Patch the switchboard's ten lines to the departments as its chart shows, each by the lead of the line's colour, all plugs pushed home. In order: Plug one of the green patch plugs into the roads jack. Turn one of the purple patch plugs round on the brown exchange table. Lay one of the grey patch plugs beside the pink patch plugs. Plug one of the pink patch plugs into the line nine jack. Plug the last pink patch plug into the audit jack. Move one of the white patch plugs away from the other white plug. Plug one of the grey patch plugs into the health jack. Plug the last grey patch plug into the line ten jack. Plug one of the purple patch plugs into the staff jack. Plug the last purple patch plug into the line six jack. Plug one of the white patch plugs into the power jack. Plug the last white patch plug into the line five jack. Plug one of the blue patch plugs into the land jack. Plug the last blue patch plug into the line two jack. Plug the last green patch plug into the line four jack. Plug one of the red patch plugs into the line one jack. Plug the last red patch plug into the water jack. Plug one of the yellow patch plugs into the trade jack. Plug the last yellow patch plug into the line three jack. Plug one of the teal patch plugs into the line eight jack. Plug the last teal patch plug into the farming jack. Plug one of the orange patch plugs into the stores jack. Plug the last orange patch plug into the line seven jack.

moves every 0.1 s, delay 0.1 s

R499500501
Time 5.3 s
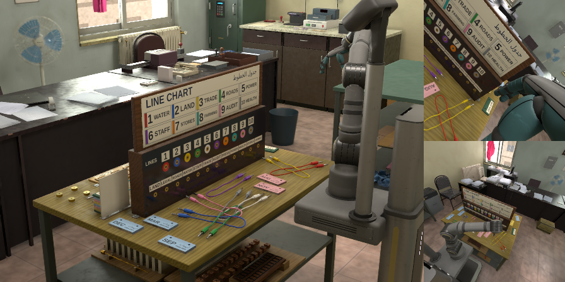C519 R617622814500600500418500557081t513490603i518589604m503590605e619608734

Rm500499500
Ri498500500m500484499
Ri496500500m500463488
Ri496500500m501452468
Ri497500500m502462463
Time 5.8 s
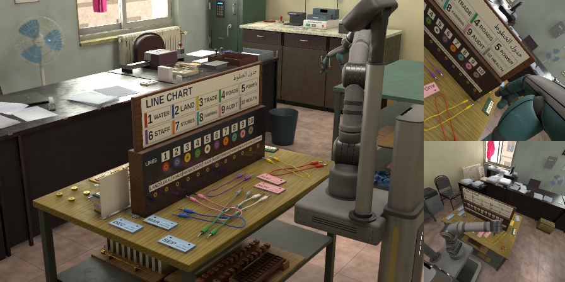C519 R617622814500600500418500557070t513490603i515589604m504555595e619608734

Rm502482471
hold
Rm500498494
Rm500500496
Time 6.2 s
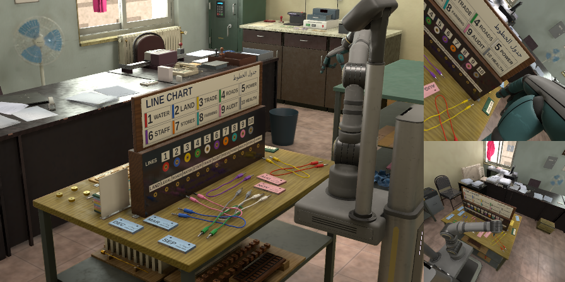C519 R617622814500600500418500557061t513490603i513589604m505537566e619608734

B500505498
B499518493
B498534487
B498546483
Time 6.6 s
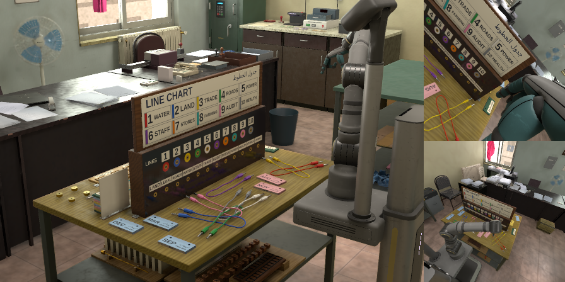C519 R616622809500600500419500558061t513489603i513589604m505537563e616608728

B498547482
B499539485
B499524490
R502501504
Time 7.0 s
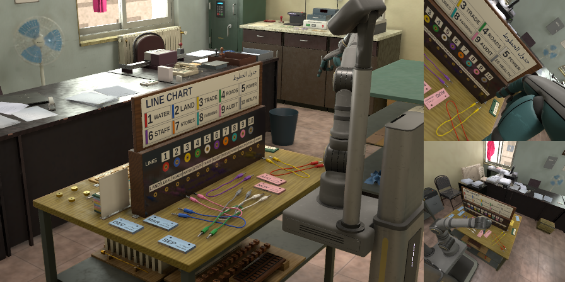C519 R609622795500600500421500562061t513489603i513589604m505537563e607608715

hold
hold
hold
hold
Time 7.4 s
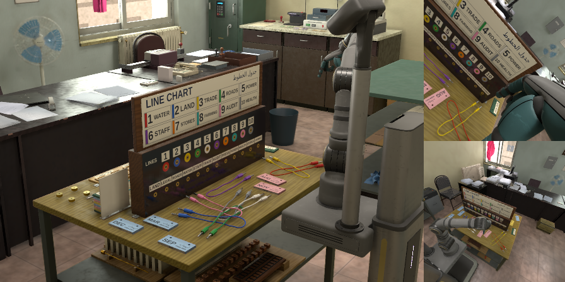C519 R610622795500600500421500562061t513489603i513589604m505537563e607608715

hold
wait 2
R498502502
R493506506498501501500
R486512511497503501500
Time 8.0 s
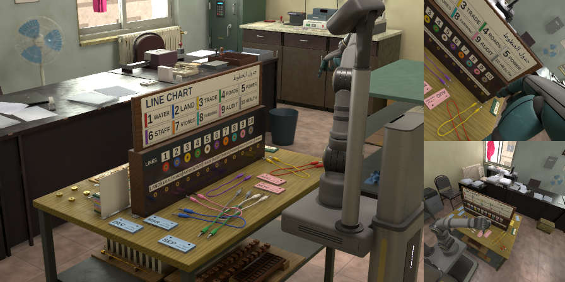C519 R610622795500600500421500562061t513489603i513589604m505537563e607608715

R478520517495505502500
R469528521493507502500
R458536524491508502500
R447544525490509501500
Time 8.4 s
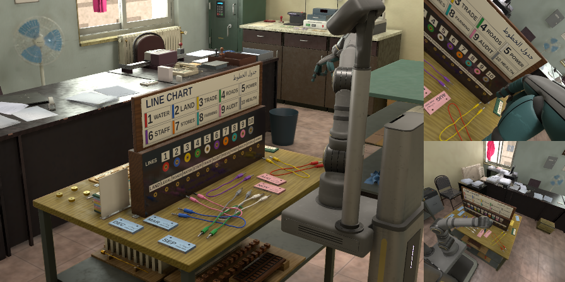C519 R602630801497600493425503567061t513489603i513589604m505537563e607608718

R436552523490510501500
R426559517490511500500
R417566509491511499500e485503512
R408571498492509498500e481503512
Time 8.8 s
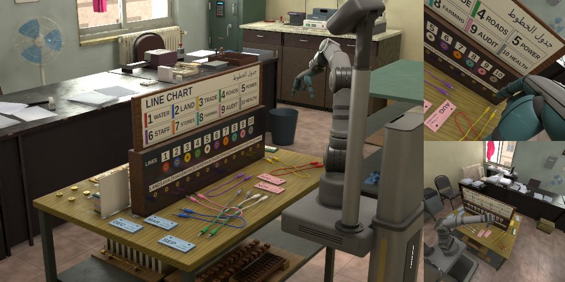C519 R579649808495598480434512575061t513489603i513589604m505537563e605609723

R401575485493508497500e477504510
R398578470495507497500e475504508
R401577454498505498500e473504504
R404573440501502501500e472504500
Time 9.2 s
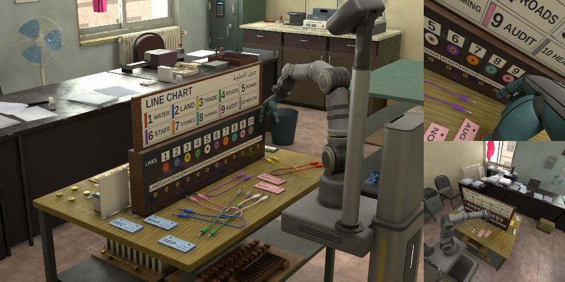C519 R544676802496596472442521579061t513489603i513589604m505537563e596611726

R409567428503498504500e471505496
R416559418505494507500e471505491
R427553409504491510500
R439547402503489512500
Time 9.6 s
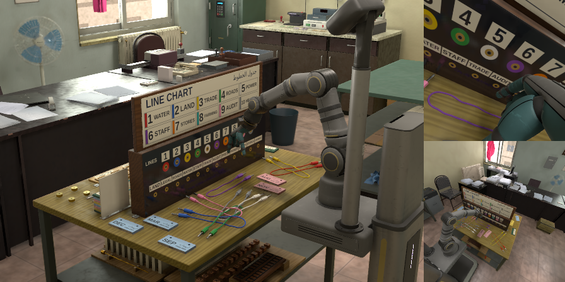C519 R513699776493597476439515578061t513489603i513589604m505537563e585612724

R454541400500488513500
R467534400498488513500
R479528406496488512500
R489523413495488511500e485504480
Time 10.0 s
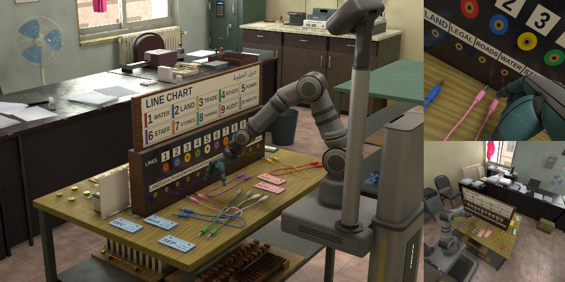C519 R496714740482595474427505568061t513489603i513589604m505537563e578614717

R496518424495489509500
R501514435494490507500
R504510450495492506500
R505507465496494504500e496502492
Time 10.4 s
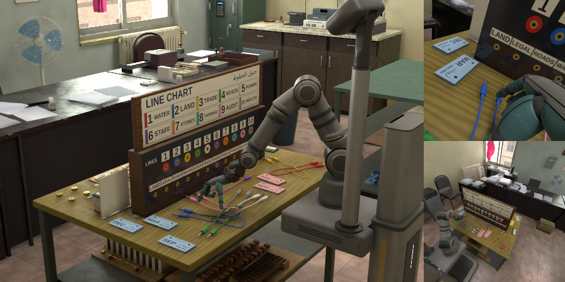C519 R494720713476591466418501558061t513489603i513589604m505537563e574615712

R504504479497497502500
hold
hold
hold
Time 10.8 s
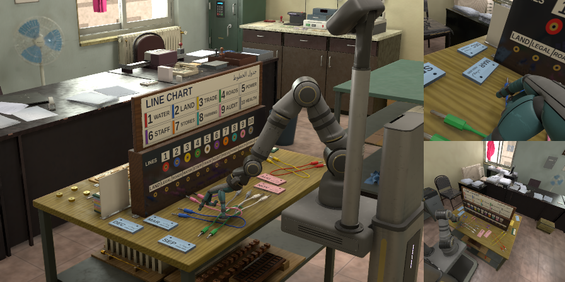C519 R496722705475589462416500555061t513489603i513589604m505537563e573615710

hold
hold
hold
R500499502
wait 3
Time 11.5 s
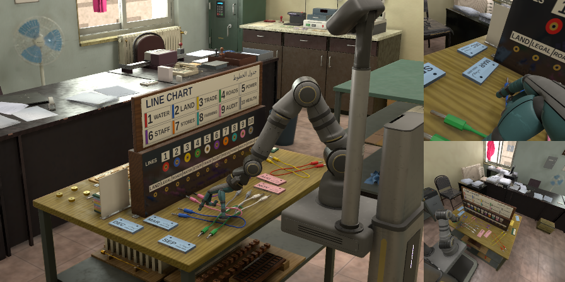C519 R496721706475589462416500555061t513489603i513589604m505537563e574615710

R500502500t500503501i500497501
R499505498t500508501i499492501
R498511496t500511497i499489496
R498514494t500511493i500488491
R498517493501500500500t500511488i500488487
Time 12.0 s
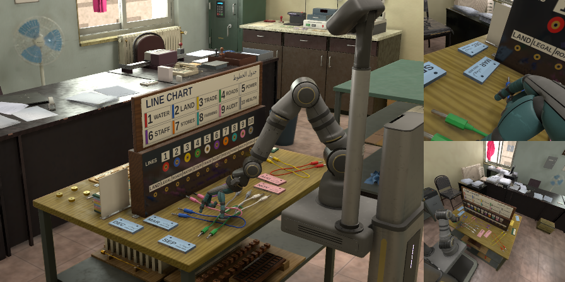C519 R495724705475589462416500555046t513499604i512578604m505537563e571617709

R497516493t500510489i500490490
R497514494t501512492i501490494
R498510496t501511496i501490498
Rt501509498i501495499
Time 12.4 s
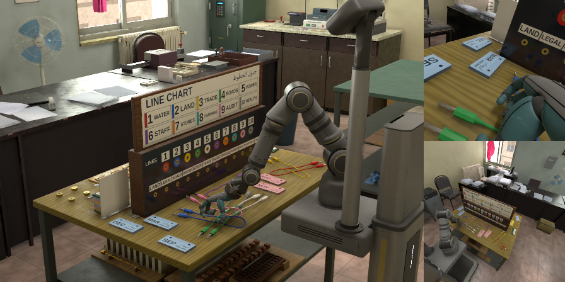C519 R494730702475589463416500555027t513512592i513565592m505537563e566620707

R500502500t500504499i500495500
Ri500497500
hold
Rt500501500i500499500
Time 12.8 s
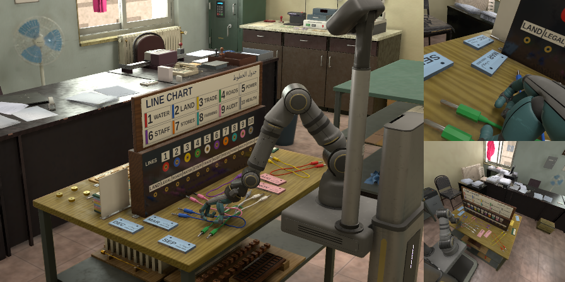C519 R494731702475589463416500555018t514518590i514559591m505537563e565621707

R500500500i500498500
R497502496t501508498i502491497m500500498
R493505491t500502500i500498500m500500499
R490508489i499502500
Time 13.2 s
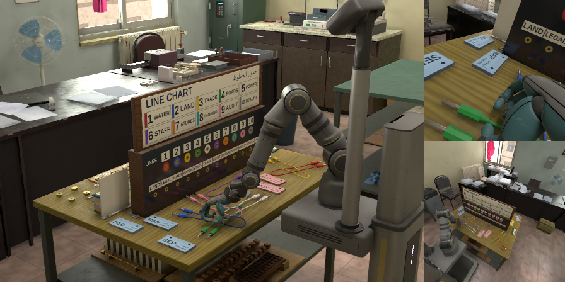C519 R493731700475589463416500555010t514523589i515553590m505537562e564622706

R489509490m500500501
R490508496
R491506501
R493506504
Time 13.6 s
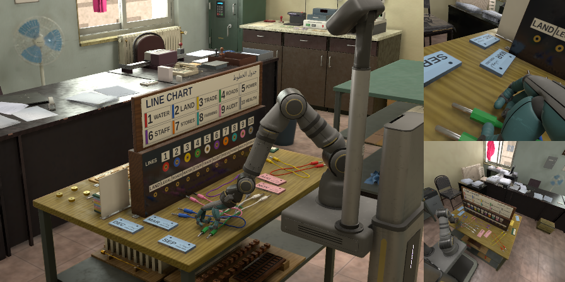C519 R489734698475589463416500555014t514521590i514558591m505537562e561625705

R495507503
R497508502
R499510500
Rt499499500
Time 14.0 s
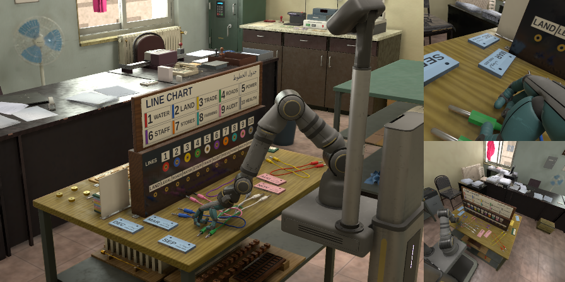C519 R488736699476589462416501555014t516521590i514558591m505537562e559626706

hold
R500500501i500500501
hold
Rt499500501i500501501
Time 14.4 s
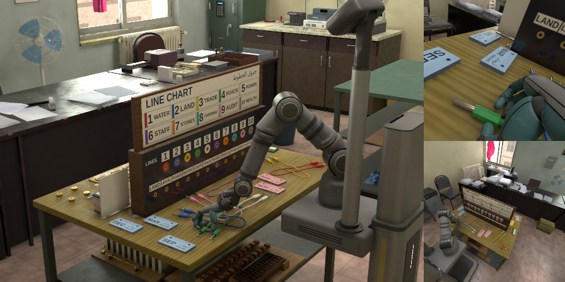C519 R487737698475589463416500555015t514520590i514558591m505537562e558627705

hold
hold
hold
R501499500
R502498500
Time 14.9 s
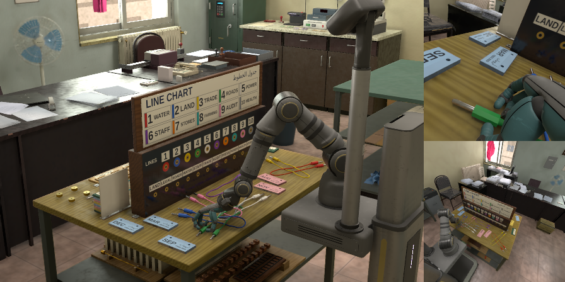C519 R488737698475589463416500555015t514520591i514558592m505537562e558627705

hold
R502499500
hold
hold
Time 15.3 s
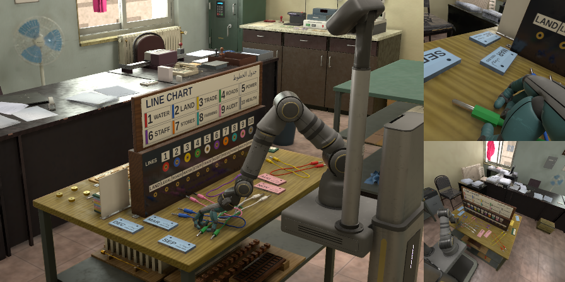C519 R488737698475589463416500555015t514520591i514559592m505537562e559627705

R500499501
Rt501503500i500497500
Rt501505500i500495500
Ri501495500
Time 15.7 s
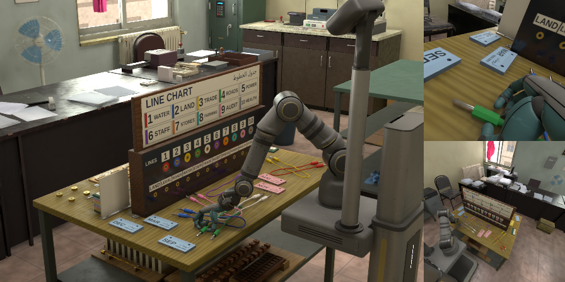C519 R488737698475589463416500555012t514522591i514557592m505537562e559627705

Ri501495500
Ri501495500
Rt500501500i500495500
Rt500502500i500495500
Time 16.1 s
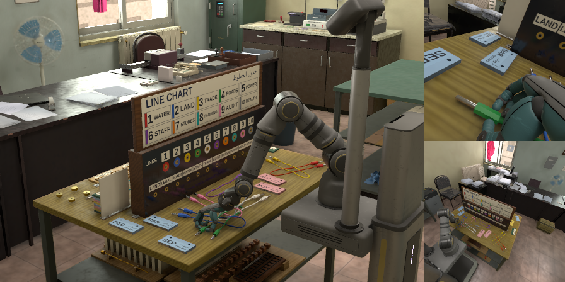C519 R488737698475589463416500555006t515525591i515551592m505537562e559627705

Rt500498499i500499499
Rt501510495i502490494m500500499
Rt503520488i505481486m500500497
Rt504527482i506477480
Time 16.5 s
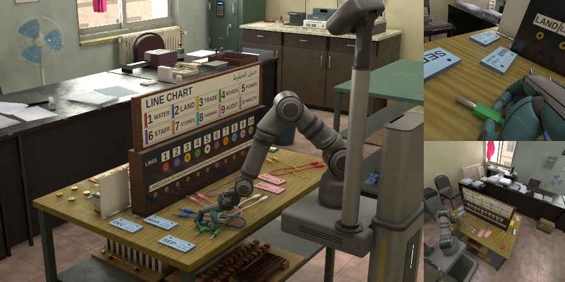C519 R488737698475589463416500555003t515527590i515548591m505537561e559627705

R501497501i506478482m500500497
R502493501t504526482i506477481m500500497
R502487504i506476481
R501482508i506476480m500500497
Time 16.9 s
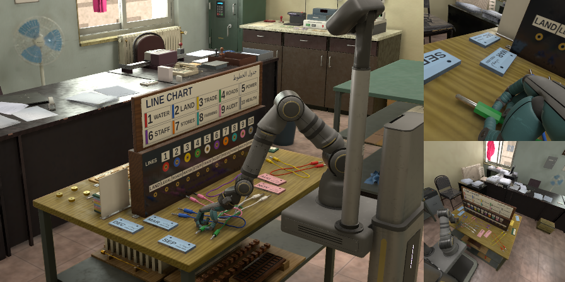C519 R488735698475589463416500555002t515528590i515549591m505537558e560625705

R498476513500500501500
R497472517500501501500
R497471519501504503500m500500498
R499473520502507505500
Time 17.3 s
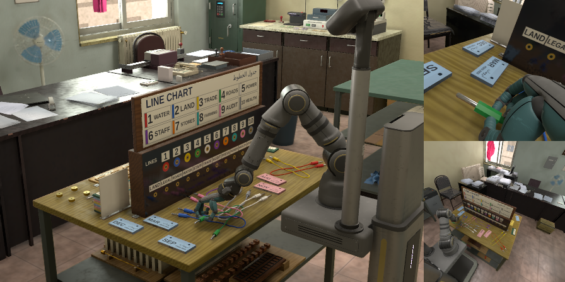C519 R487726704473589463417498556002t515529590i515549591m505537556e566620708

R503478518504510508500
R508483516505513510500m500501498
R513487513506516511500
R515489512506518511500
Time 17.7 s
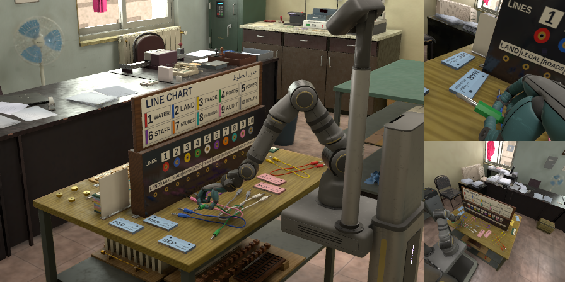C519 R489719709459587473427486567002t515529590i515549591m505538553e571617703

R516492513507520510500e506499479
R516494514506521508500
R516497516506522506500
R515499517505522504500
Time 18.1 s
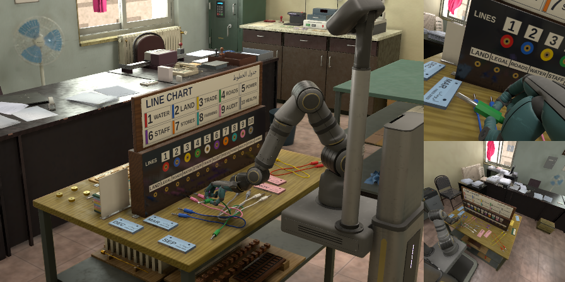C519 R494716714445583492448474581002t515529590i515549591m505538553e573617697

R512500518504523503500
R508501518501523502500
R503501519499523501500
R498502519496522499500
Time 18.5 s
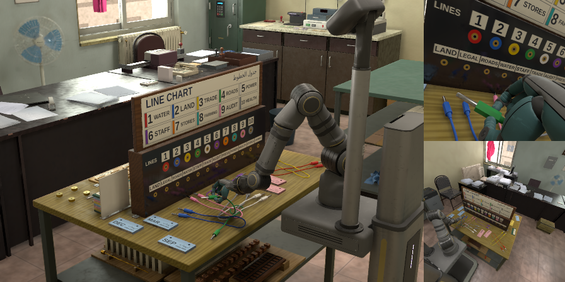C519 R497716721443581510474470592002t515529590i515549591m505538553e571619694

R492502519494522498500
R488502519493522498500
R487502519492522499500
R487501519492522499500
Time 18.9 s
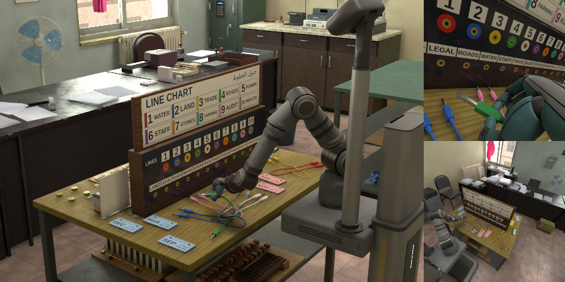C519 R494717728448584518499478598002t515529590i515549591m505538553e566622694

R486501519492522498500
R486501519492522498500
R486502520492522498500
R487502519491521499500
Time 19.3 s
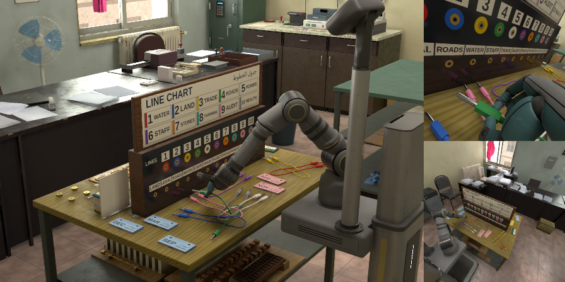C519 R489718735456587523526487596002t515529590i515549591m505538553e560626698

R487502520491521499500
R486501519492521499500
R484501520493520498500
R483502520494517498500
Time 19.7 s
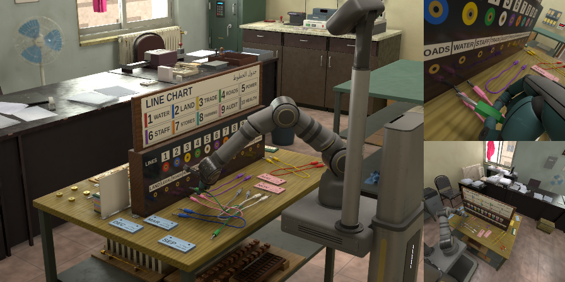C519 R484719741464590525550496587002t515529590i515549591m505538553e553633703

R484502519495513499500
R486502517496509500500
R488501513
R491501510499502500500
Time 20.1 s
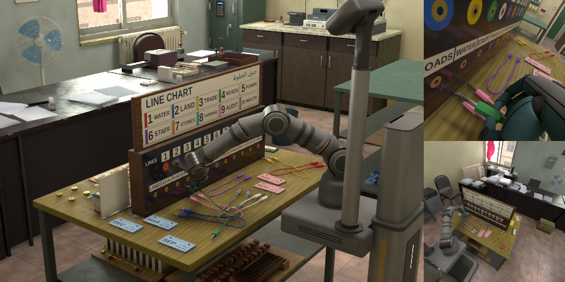C519 R479720747469592524561500579002t515529590i515549591m505538553e548640708

hold
hold
hold
R494499505499501500500
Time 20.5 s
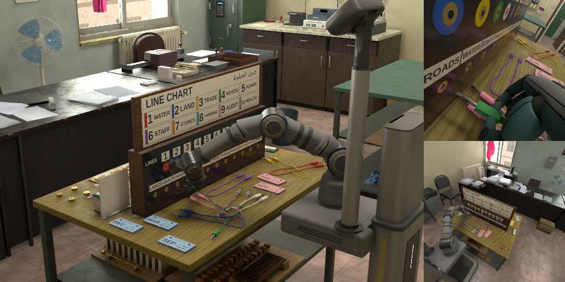C519 R477720748469592524561500579002t515529590i515549591m505538553e547642709

R489500508498502499500
R487500510
R490500508
R492499508
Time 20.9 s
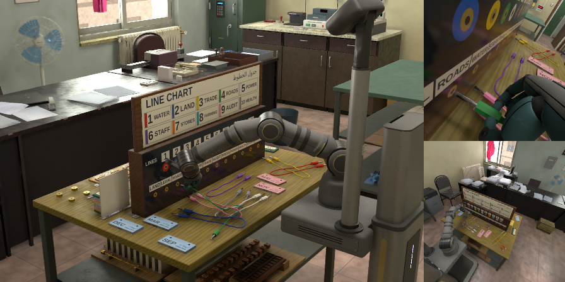C519 R474720751470593523563500578002t515529590i515549591m505538553e545647711

R493499508
R493499507501500501500
R494499506502500502500
R494499506503499503500
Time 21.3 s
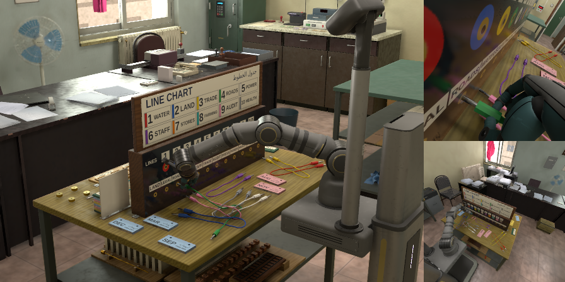C519 R471720753470592524563500578002t515529590i515549591m505538553e543650712

R493499507503499504500
R492500508503499505500
R491499508503499505500
R491499508503498505500t504524483i506475479
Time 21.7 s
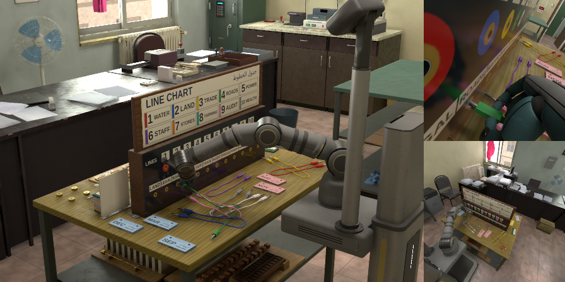C519 R469720755465590527562500578002t514529590i515549591m505538553e543651712

R490499509503498505500e497505497
R490499509503499504500
R491499508503499504500
Rt505524482
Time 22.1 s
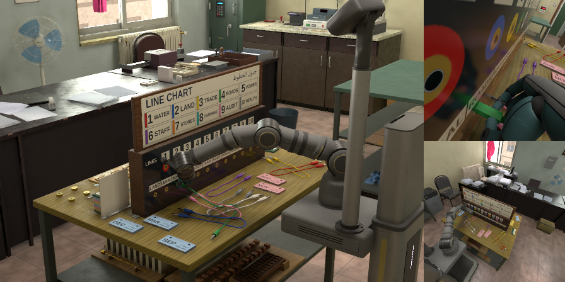C519 R466720756461587530561500579002t513529589i515549592m505538553e543652711

hold
hold
R498499504t505519488i505479485
R501499502t502507497i502492496
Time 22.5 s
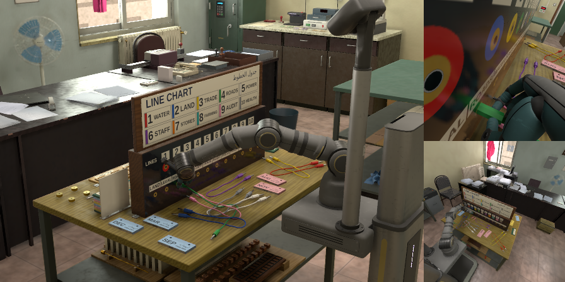C519 R466720757459586531561500579002t512529589i515549592m505538553e543652710

R502499501t500499500i500500501
R502498500t500499500i500501500
R504496499t499499500i499502500
R507494496t500498499i500502499
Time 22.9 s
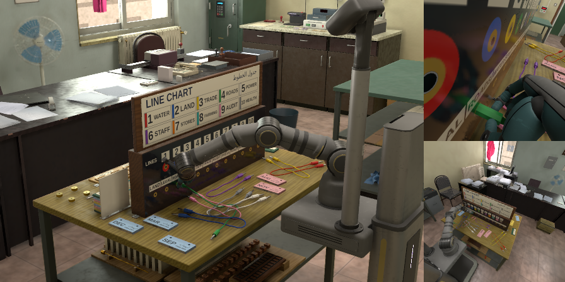C519 R467720756459586531561500580006t512526590i515551593m505538553e543650710

R514489490500502500500t500495500i499506499m500500501
R521486484500504500500t500490501i499509499m500499505
R530483477501507500500t501494501i499507500m500498506
R537482472502510500500m500499506
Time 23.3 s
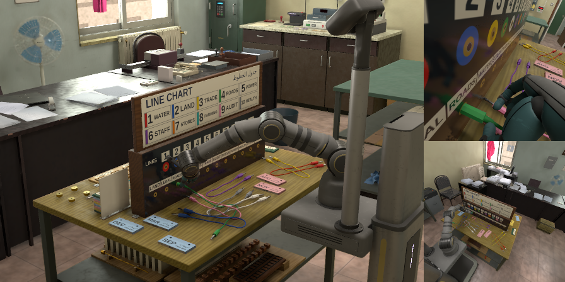C519 R473716751460586533564500577017t512519590i514559591m505537557e547642707

R543483473502514501500m500500505
R546485479503516501500e518475484
R547489493503518501500t501500500
R547492508503518500500m500500501
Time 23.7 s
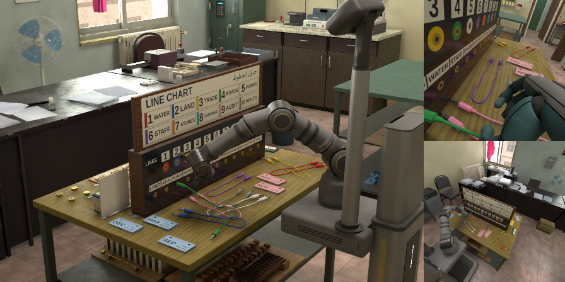C519 R489710744465584542576499565017t513519590i514560592m505537561e554632701

R545496527503519500500
R544498542503519500500m500500501
R542500550503519501500
R541500553503518501500
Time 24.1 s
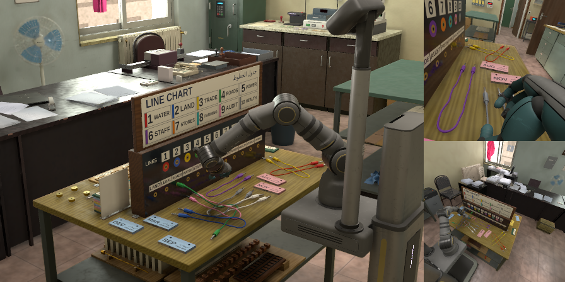C519 R505709756476582552589498546017t514519590i514560592m505537562e557628705

R541500553503518501500e502498515
R541500554503518501500
R541500553503518501500
R541500553503518501500
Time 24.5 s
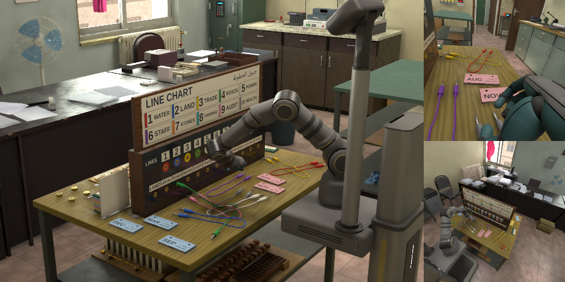C519 R520709775487579559597498525017t514519590i514560592m505537562e558628712

R538503552503518501500
R533507550503518501500
R523515546504518501500
R512523541504518501500
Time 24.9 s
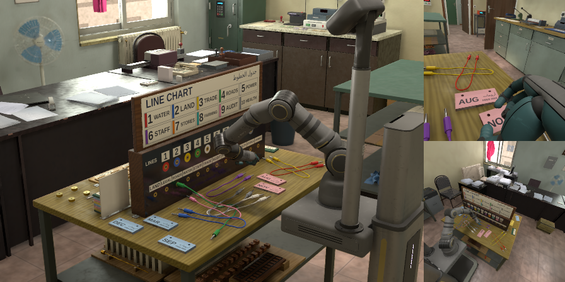C519 R533711793500577564600498502017t514519590i514560592m505537562e555632721

R499534535503516501500e483543537
R491540529502514501500e487549543
R489539524502511501500e492549540
R491534520502508501500
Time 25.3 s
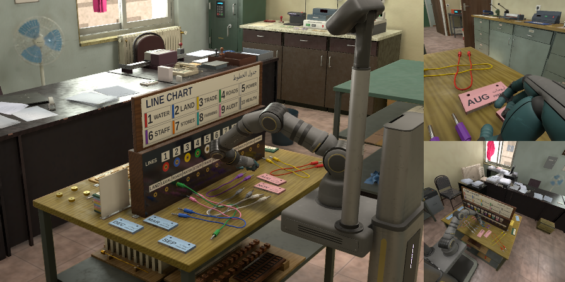C519 R531724805512575565599499483017t514519590i514560592m505537562e550649735

R495524515
R498515510500502501500
R499507505
R500502502
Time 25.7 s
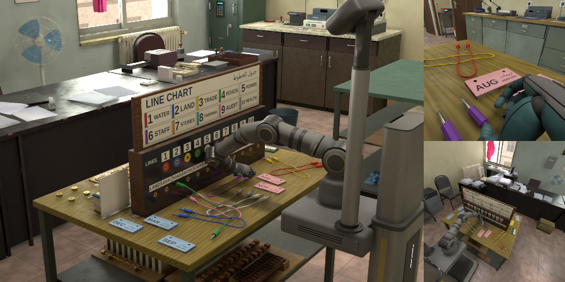C519 R530731809514574565598500479017t514519590i514560592m505537562e549658740

hold
hold
hold
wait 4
R504500505501500500500
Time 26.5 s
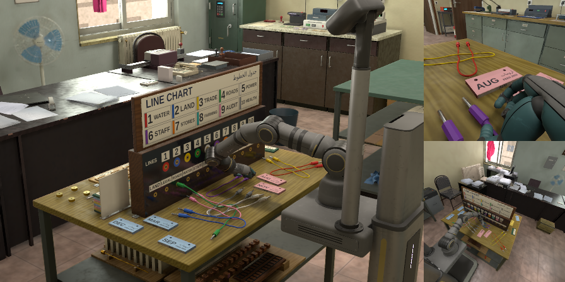C519 R530731809514574565598500479017t514519590i514560592m505537562e549658740

R507501510
R509504513
R508506511
R506509508
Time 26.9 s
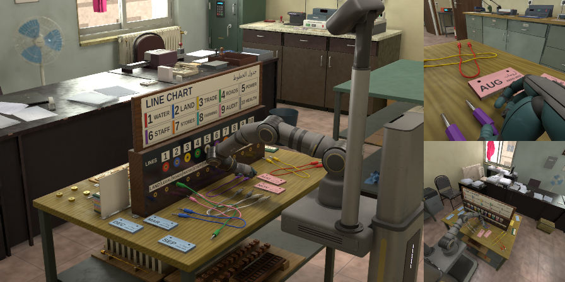C519 R532732812514574566598500479017t514519590i514560592m505537562e550659741

R504510505
R502511503
R502509501
R501505501
